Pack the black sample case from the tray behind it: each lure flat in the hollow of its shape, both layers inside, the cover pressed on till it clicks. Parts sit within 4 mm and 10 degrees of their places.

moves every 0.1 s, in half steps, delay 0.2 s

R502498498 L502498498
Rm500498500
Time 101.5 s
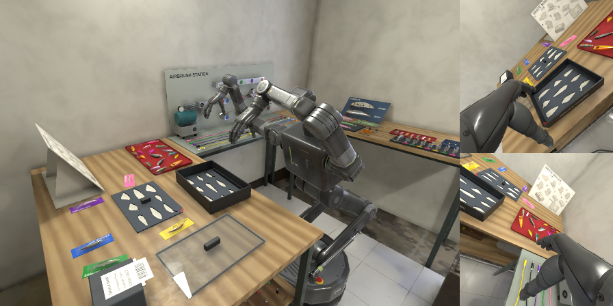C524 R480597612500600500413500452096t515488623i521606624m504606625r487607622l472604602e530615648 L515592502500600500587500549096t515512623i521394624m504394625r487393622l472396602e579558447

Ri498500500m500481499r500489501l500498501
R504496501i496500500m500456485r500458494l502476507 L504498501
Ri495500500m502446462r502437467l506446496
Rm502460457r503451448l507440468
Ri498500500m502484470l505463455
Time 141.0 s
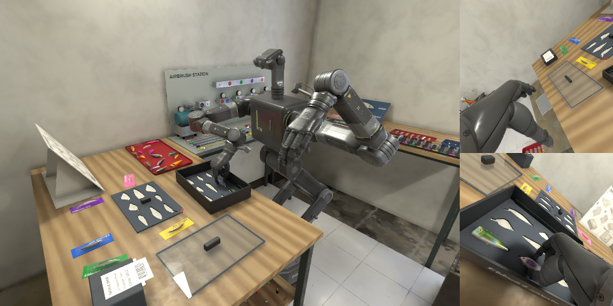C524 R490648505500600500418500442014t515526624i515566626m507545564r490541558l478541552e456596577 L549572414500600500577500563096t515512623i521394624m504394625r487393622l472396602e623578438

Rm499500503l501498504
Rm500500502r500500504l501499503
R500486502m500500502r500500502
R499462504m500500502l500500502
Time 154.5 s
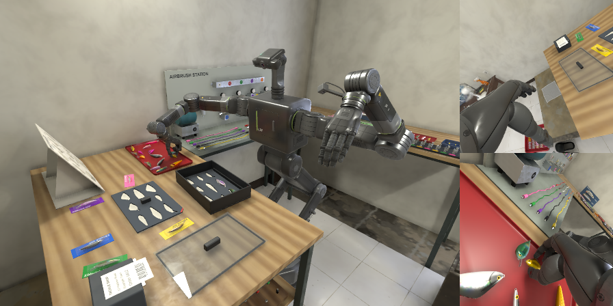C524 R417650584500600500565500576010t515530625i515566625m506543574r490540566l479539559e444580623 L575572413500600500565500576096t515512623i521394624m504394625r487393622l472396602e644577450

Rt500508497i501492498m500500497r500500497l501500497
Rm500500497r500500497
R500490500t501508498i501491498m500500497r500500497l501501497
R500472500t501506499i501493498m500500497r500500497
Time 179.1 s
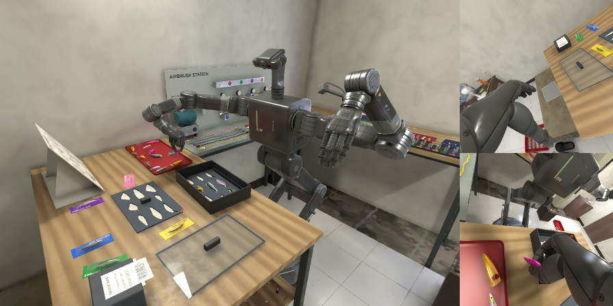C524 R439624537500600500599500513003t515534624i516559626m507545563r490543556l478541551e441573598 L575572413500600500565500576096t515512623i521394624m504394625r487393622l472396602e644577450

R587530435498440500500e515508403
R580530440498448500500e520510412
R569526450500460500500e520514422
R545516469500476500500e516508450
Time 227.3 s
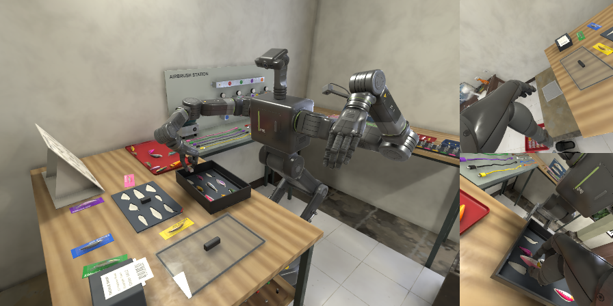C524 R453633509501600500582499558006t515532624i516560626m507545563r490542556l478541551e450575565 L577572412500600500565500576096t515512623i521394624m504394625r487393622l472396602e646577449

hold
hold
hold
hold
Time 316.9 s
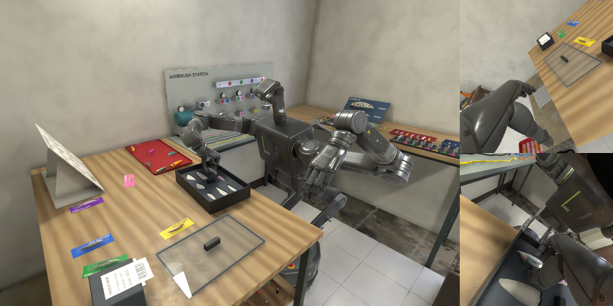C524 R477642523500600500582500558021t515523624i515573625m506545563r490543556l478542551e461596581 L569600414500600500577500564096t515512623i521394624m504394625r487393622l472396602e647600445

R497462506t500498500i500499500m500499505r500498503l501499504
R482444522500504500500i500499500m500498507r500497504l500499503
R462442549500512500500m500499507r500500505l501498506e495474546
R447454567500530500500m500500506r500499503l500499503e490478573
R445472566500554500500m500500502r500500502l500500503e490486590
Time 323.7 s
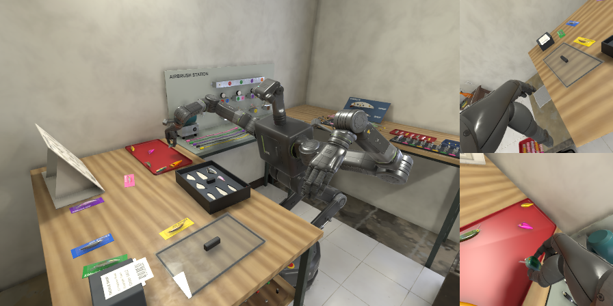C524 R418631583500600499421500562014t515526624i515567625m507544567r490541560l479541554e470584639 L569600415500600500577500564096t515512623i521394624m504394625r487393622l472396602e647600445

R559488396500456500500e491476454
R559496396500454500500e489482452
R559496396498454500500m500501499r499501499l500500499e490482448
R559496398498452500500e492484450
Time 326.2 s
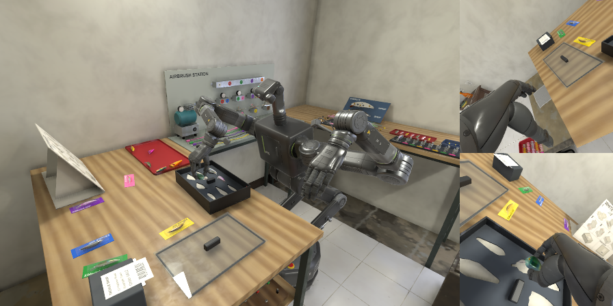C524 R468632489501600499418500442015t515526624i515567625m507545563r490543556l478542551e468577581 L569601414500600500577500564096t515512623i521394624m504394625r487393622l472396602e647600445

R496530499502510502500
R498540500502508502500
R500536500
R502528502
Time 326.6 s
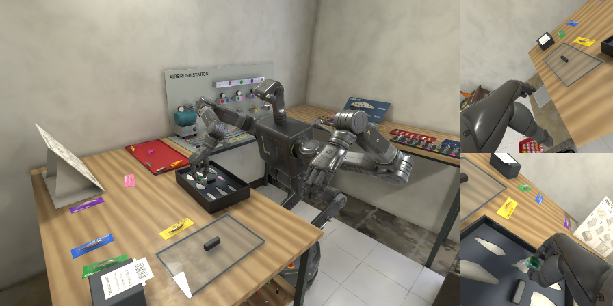C524 R468637488500600500416500446015t514526624i515567625m507545563r490543556l478542551e468578579 L569601414500600500577500564096t515512623i521394624m504394625r487393622l472396602e647600445

R502520502t500507499i501494499
R502510502t500502500i500498500
R500506502t500499500i500501500
Rt500499500
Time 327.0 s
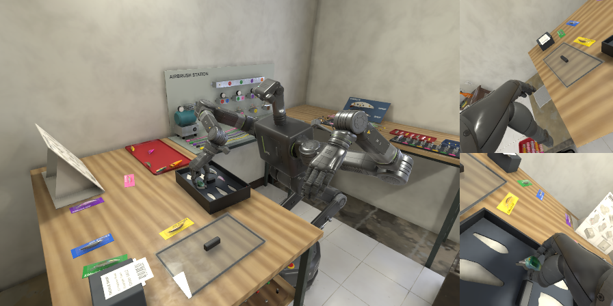C524 R468642488500600500416500446015t514526625i515567625m507545563r490543556l478542551e467581578 L569600414500600500577500564096t515512623i521394624m504394625r487393622l472396602e647600445

Rt500498500i500502500
Rt500497500i500502500
hold
Ri500502500
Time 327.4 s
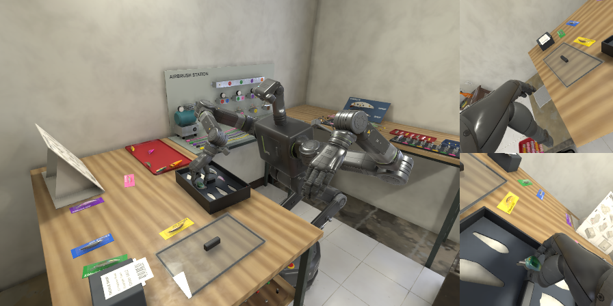C524 R468642488500600500416500446018t514524624i515569625m507545563r490543556l478542551e467581578 L569600414500600500577500564096t515512623i521394624m504394625r487393622l472396602e647600445

R501494504t500498500
R499472508e505484507
R493450517e505474521
R474442551500502500500t501500500m500499503r500499502l500499501e497470556
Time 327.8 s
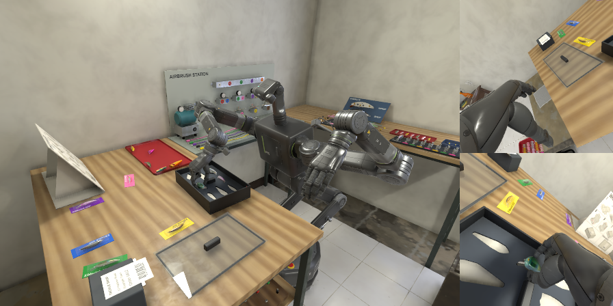C524 R468642489500600500416500446020t514523624i515571625m507545563r490543556l478542551e467580578 L569601414500600500577500564096t515512623i521394624m504394625r487393622l472396602e647600445

R456450584500506500500m500499507r500500504l501497503
R443466606500522500500m500498507r500499504l501498505
R440482610500538500500m499500506
R440494608500552500500m500500502r500497504e499490569
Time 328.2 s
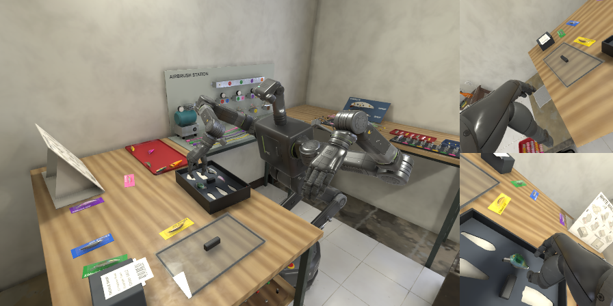C524 R462632500500600500414500449020t515522624i515571625m507544568r490543559l478539553e465576593 L569600414500600500577500564096t515512623i521394624m504394625r487393622l472396602e647600445

R443498604502558500500m500500502r500498504l500500502
R445500603502562500500m500500502r500499505
R447506603502564500500r500500502l500500502
R447512603500566500500m500500502r500500502l501500502e502502539
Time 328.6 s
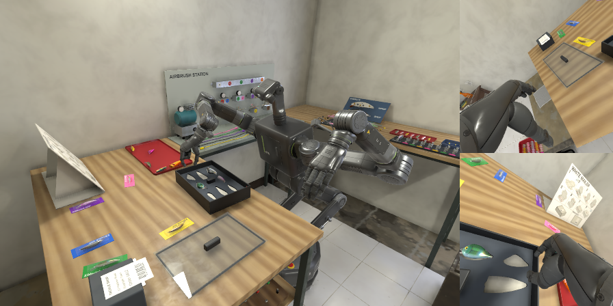C524 R449631523500600500401500487020t515522624i515571625m507543572r490540564l478539557e465575606 L569601414500600500577500564096t515512623i521394624m504394625r487393622l472396602e647600445

R448516599500564500500
R446522601500560500500l501500501
R448528599502554500500l500500501
R454530588502542500500e498520538
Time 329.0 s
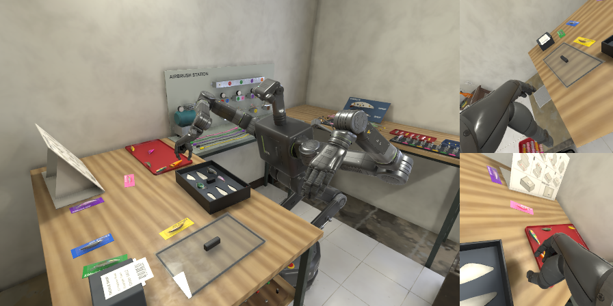C524 R438634543500600499405500530020t515522624i515571625m507543574r490540566l479539559e465577615 L569600414500600500577500564096t515512623i521394624m504394625r487393622l472396602e647600445

R465526565502528500500e499516530
R482514536500514500500e501506516
Re501502508
R500498502
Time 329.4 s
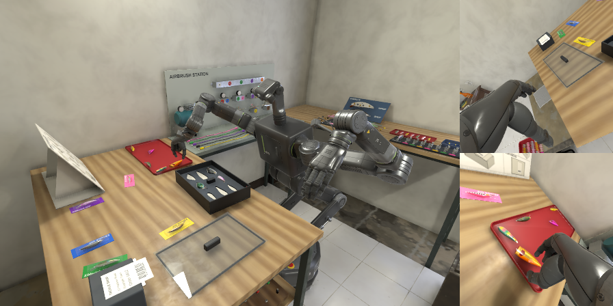C524 R431639556500600500413500550020t515522624i515571625m507543574r490540566l478539560e465581622 L568600414500600500577500564096t515512623i521394624m504394625r487393622l472396602e647600445

hold
hold
hold
hold
hold
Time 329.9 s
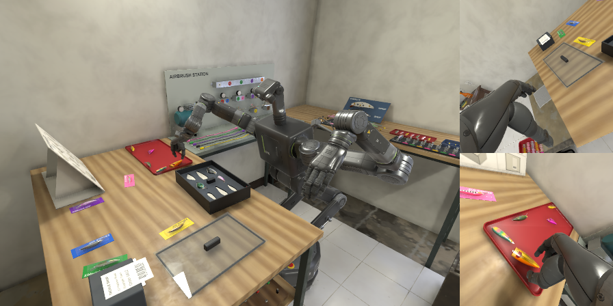C524 R431640557500600500414500551020t515522624i515571625m507543574r490540566l478539560e465581622 L569600414500600500577500564096t515512623i521394624m504394625r487393622l472396602e647600445

hold
R484510499
R470522495
R470536495
R480540497
R490534500
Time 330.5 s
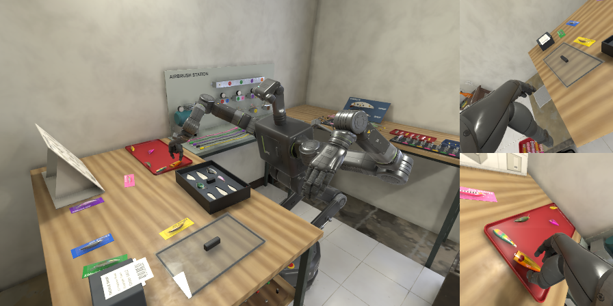C524 R426644556501600500414500551020t515522624i515571625m507543574r490540566l478539560e464583620 L568600414500600500577500564096t515512623i521394624m504394625r487393622l472396602e647600445

R497524504t500503500i500497500
R501514504t500505500i500495500
R502508502t500505500i500495500
Rt500504500i500495500
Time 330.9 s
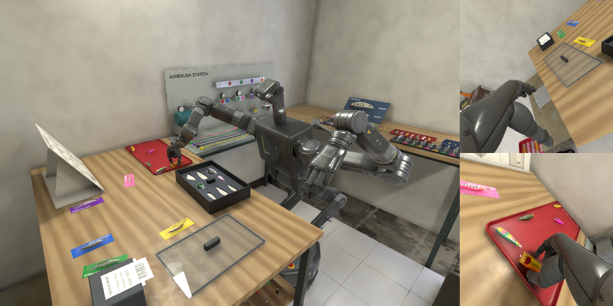C524 R425650556500600500414500551016t515525624i515569625m507543574r490540566l478539560e462586619 L569600414500600500577500564096t515512623i521394624m504394625r487393622l472396602e647600445

Rt500504500i500494500
R502500502t500499500i500498500
Rt500504499i501495499m500501499r500500499l501500499
Rt501509498i502491497m500500497r500500497l501500497
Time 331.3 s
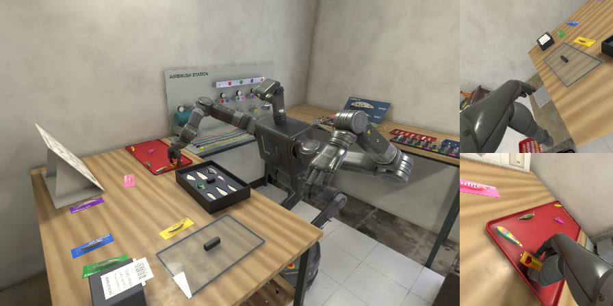C524 R425650556500600500414500551012t515527625i515566626m507543574r490540566l478539560e462586619 L569600414500600500577500564096t515512623i521394624m504394625r487393622l472396602e647600445

R502492502m500500497
R502476502t501510498i501491498m500500497r500500497l501500497
R505450497500494502500m500500497r500500497l501501497e510476504
R512424490500484502500m500500497r500500497e515466508
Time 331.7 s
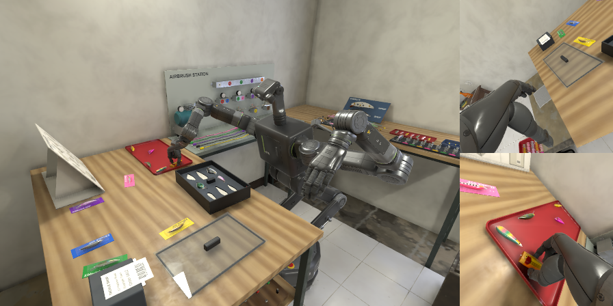C524 R425648555500600500414500551011t515528624i516565625m507543571r490540563l479539556e463585619 L568601414500600500577500564096t515512623i521394624m504394625r487393622l472396602e647600445

R530414474500470500500m500500497r500500497l500500498e517462507
R549422457500458500500m500500497r500500497l500500498e516466502
R562444441500448500500e511474496
R569468432500444500500m500500497r500501498l500501498e506480485
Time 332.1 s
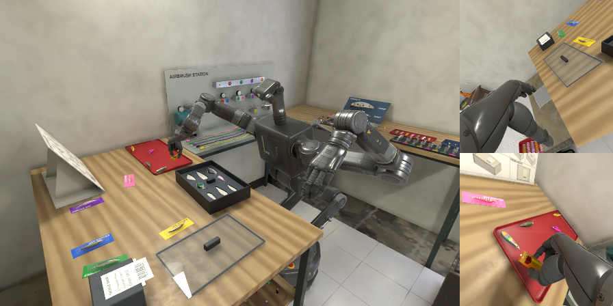C524 R431634550500600500406500534011t515528624i515565626m507544567r490540560l479540553e466578620 L569600414500600500577500564096t515512623i521394624m504394625r487393622l472396602e647600445

R572486430500440500500e502488484
R574494431498438500500e501492480
R574498431498440500500m500501498r500501499l500501499
R574502431498442500500
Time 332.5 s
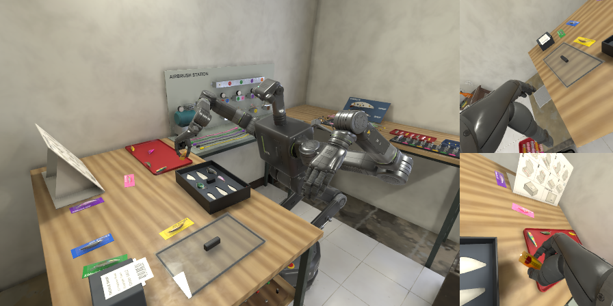C524 R446630534499600500401499489011t515528624i515565626m507544564r490540558l479541551e466575617 L568601414500600500577500564096t515512623i521394624m504394625r487393622l472396602e647600445

R574506431500444500500
R574510427500448498500r499501499e495500457
R569510432498456498500e497498453
R557512446498468500500
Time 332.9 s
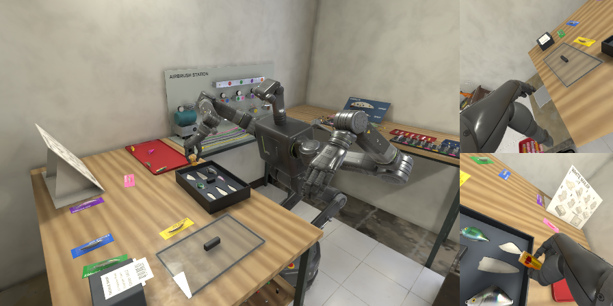C524 R461631519500600500412500453011t515528624i515565626m507545563r490542557l478541551e465575610 L569600414500600500577500564096t515512623i521394624m504394625r487393622l472396602e647600445

R540508468498482500500r500502499
R518504487
R504498499
hold
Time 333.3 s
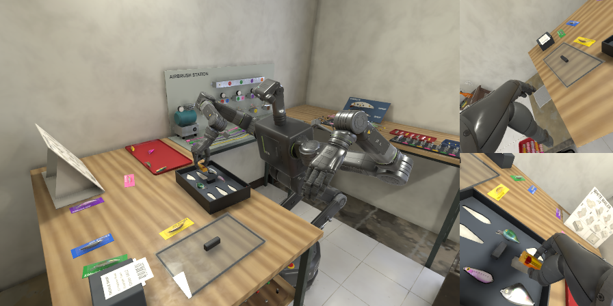C524 R468633513500600500418500443011t515528624i515565626m507545563r490543556l478541551e465575603 L569600414500600500577500564096t515512623i521394624m504394625r487393622l472396602e647600445

R499498504500500500500
hold
R500498502
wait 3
R499520504500498500500
R499542506
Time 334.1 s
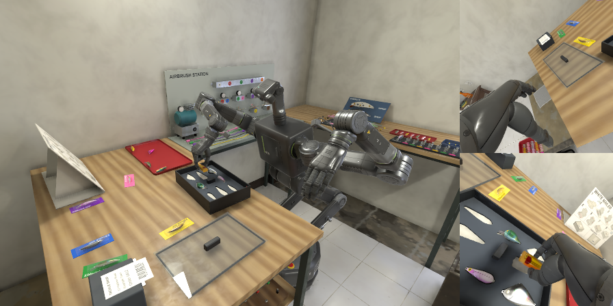C524 R467633513500600500418500443011t515528624i515565626m507545563r490543556l478541551e465576603 L569600414500600500577500564096t515512623i521394624m504394625r487393622l472396602e647600445

R499546506500498500500
R500532502t501507498i501493498
R502518502t500502499i500498499
R502508502t500499500i500501500
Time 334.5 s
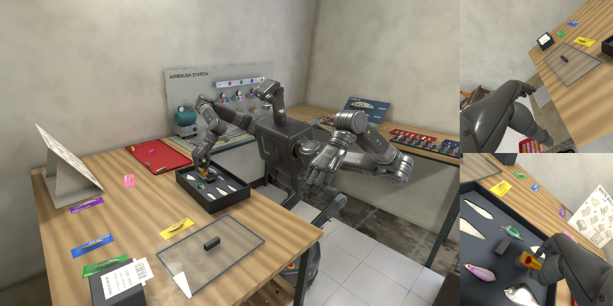C524 R467640513500600500419500442011t515528624i515565626m507545563r490543556l478541551e463580603 L568600414500600500577500564096t515512623i521394624m504394625r487393622l472396602e647600445

R500502502t500499500i500501500
R500500502t500498500i500502500
Rt500498500i500502500
Rt500497500i500504500
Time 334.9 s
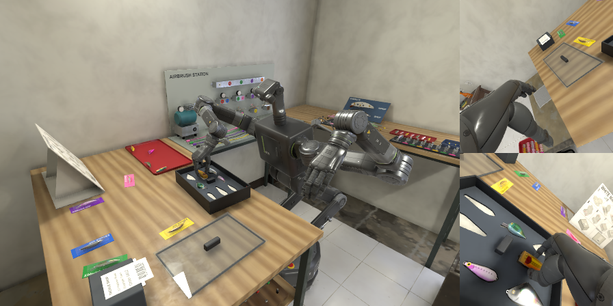C524 R467642513500600500419500442014t515527624i515567626m507545563r490543556l478541551e463580603 L569600414500600500577500564096t515512623i521394624m504394625r487393622l472396602e647600445

hold
R499484504e505486505
R499460506
R483438520500502500500m500499504r500498504l500499503
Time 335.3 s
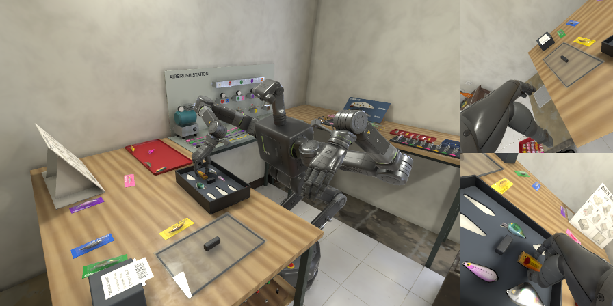C524 R467642513500600500419500442019t515524624i515571626m507545563r490543556l478541551e463580603 L568601414500600500577500564096t515512623i521394624m504394625r487393622l472396602e647600445

R458430546500504500500i500499500m500498507r500499503
R432440572500510500500t500498500i500502500m499499509r500498507l501498506
R417460590498514500500i500502500r500499504l500499504e510510593
R412480595500518500500t500498500m500501504r500500504l500500502e512514589
